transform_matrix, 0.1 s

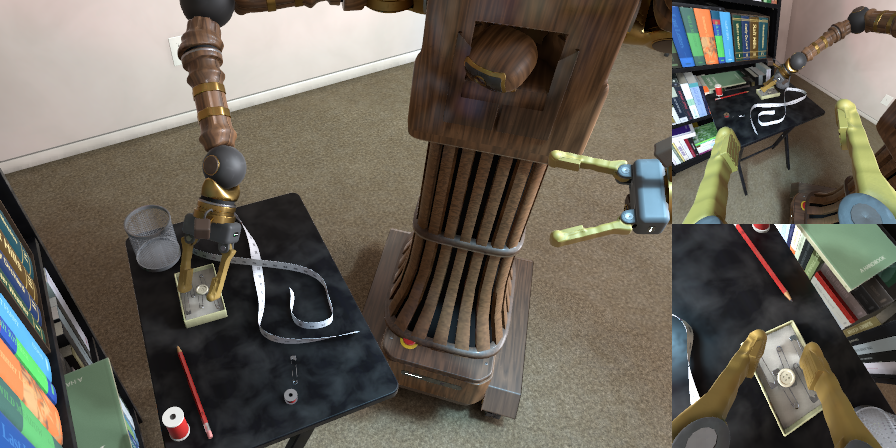R 538 -421 268, 66 -2 -75, -2 -100 0, 38. L 420 93 522, 8 -97 -23, -91 -16 39, 100. Camera 1014 -30 1020, -66 -21 -72, -30 95 1
right matrix: 0.750 -0.025 0.661 0.538 -0.016 -1.000 -0.019 -0.421 0.662 0.004 -0.750 0.268; gripper: 0.038
left matrix: 0.413 -0.907 0.077 0.420 -0.180 -0.164 -0.970 0.093 0.893 0.387 -0.231 0.522; gripper: 0.100

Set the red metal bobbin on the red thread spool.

right matrix: 0.700 -0.007 0.714 0.568 -0.007 -1.000 -0.004 -0.366 0.714 -0.002 -0.700 0.284; gripper: 0.040
left matrix: 0.413 -0.908 0.077 0.420 -0.180 -0.165 -0.970 0.093 0.893 0.386 -0.231 0.522
